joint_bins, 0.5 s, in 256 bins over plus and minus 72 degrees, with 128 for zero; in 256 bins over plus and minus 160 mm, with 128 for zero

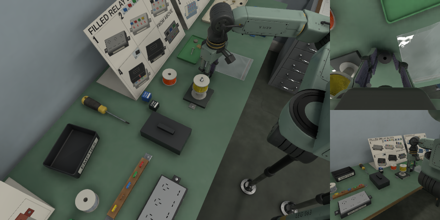R joints 100 98 -79 125 -78 94 -134, 538 -227 22, 0 0 -100, -33 -95 0, 41. Torso joints 510. Base. Camera 403 374 694, 26 -46 -85, -88 -48 -1

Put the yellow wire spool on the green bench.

127 135 141 122 141 136 127 108 128 128 128 128
